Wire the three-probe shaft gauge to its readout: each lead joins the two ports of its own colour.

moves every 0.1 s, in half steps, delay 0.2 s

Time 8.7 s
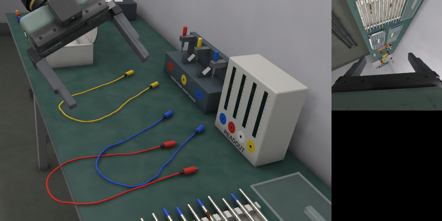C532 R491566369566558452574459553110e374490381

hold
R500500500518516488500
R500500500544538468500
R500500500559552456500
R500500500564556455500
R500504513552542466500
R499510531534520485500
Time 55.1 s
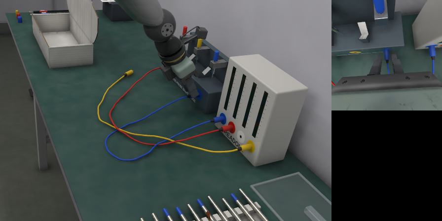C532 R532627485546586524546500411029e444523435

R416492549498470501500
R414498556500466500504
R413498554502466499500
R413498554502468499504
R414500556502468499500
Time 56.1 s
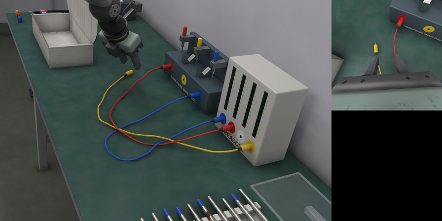C532 R489627513530585544582500443040e433515435

hold
hold
hold
hold
R505514509502500499496
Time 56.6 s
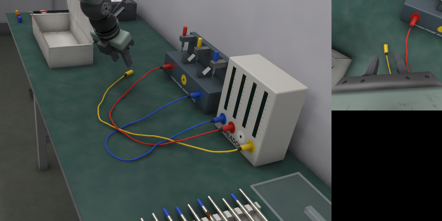C532 R486628517530585544583500444040e431515438

R512530518502500499490
R517542525
R517544525
R515540522
R510530515
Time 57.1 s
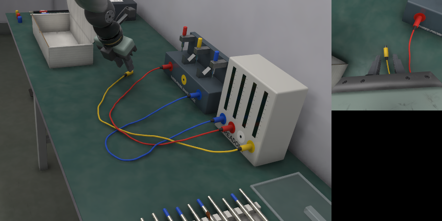C532 R489636521530585544583500444030e435523443

R505516509
R502508506
hold
hold
R500500500500500500470
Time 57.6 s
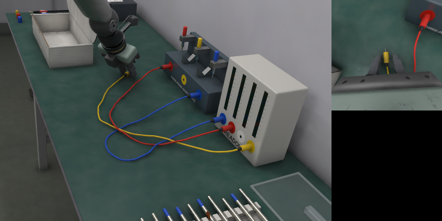C532 R491641524530585544583500444030e436527446

hold
hold
hold
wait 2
R505480496
R508460491
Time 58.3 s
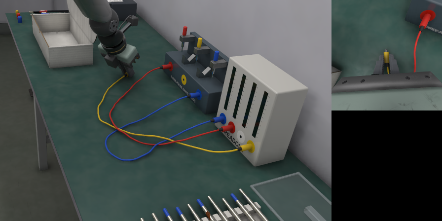C532 R491641524530584544583500444012e436527446

R520444477498504501500
R534442463498512501500
R539458456498522501500
R535478454498528501500
R530492458498532501500
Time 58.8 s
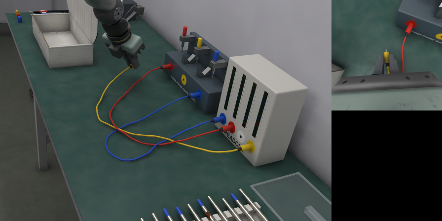C532 R497629518533585542579500438012e434519440

R529498456498532501500
R530502458499532498500
R533504458500532497500
R541510462502530499500
R549518466502526499500
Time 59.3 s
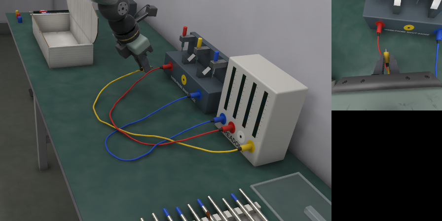C532 R505627506543585530557500418012e427519445

R547524478499516498500
R535522493499506498500
R519514498
R506504498
R500500500
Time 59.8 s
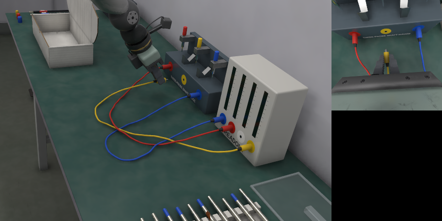C532 R516633499548585522543500409012e430525448

hold
R502500503
R517500509
R532500515502500499500
R539500517
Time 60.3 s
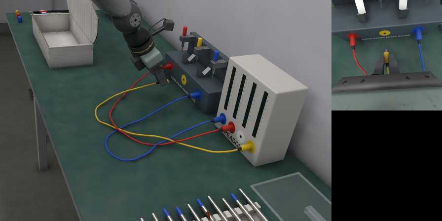C532 R518633500548585523543500410012e431526449

R538500519
R530500515
R520500509
R516498510
R516500508
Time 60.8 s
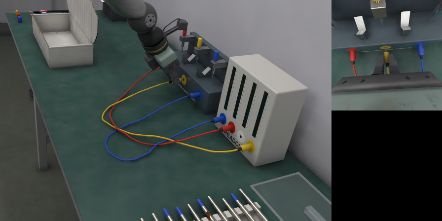C532 R527633504548585523543500410012e437531450

R519500508
R522500511
R517500509
R515500506
hold
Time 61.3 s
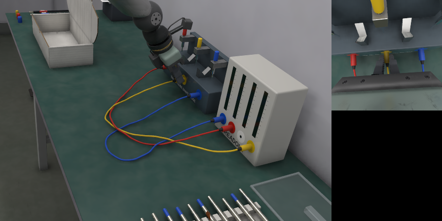C532 R529633505547585522543500410012e439533450

hold
R507500502
R500500500
R497500500
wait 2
R499500498500500500513
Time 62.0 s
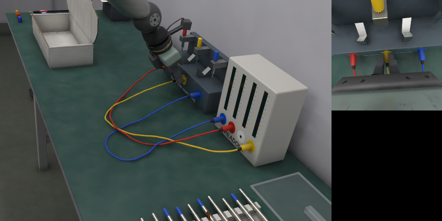C532 R529633505548584523543500410012e438533450

hold
hold
hold
R495490497
R484474492
R475458479
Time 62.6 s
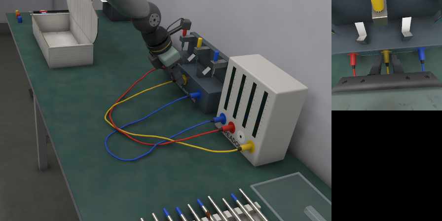C532 R528633505548584523543500410025e437532450

R469448458
R467444439498500501511
R465446431
R464450426498502504539
R459448426498502507500
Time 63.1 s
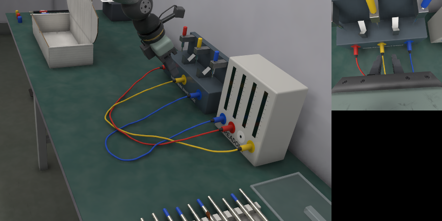C532 R521620494548585523543500410036e429516440

R457448430496500508531
R457450430495500509500
R464458439496500508514
R472468456497500505500
R482480474
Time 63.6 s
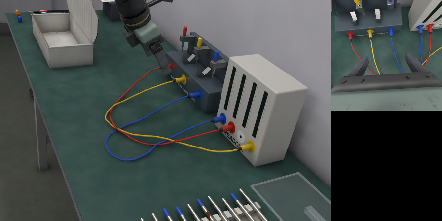C532 R509606475543588521542501409109e420501423

R493492491
hold
hold
hold
hold
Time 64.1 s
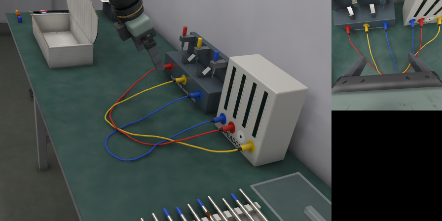C532 R506602470542589520542500409109e417499420

R500500500
hold
hold
hold
hold
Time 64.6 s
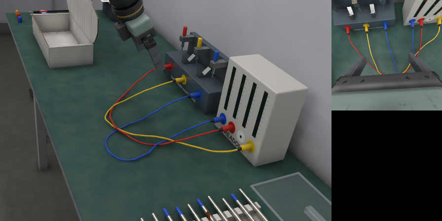C532 R506602470542589520542500409109e417499420

hold
hold
hold
hold
hold
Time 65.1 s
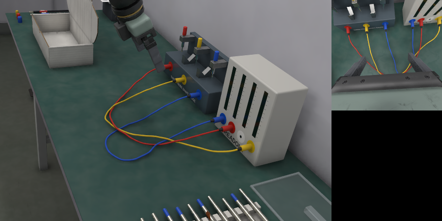C532 R506602470542589520542500409109e417499420

done
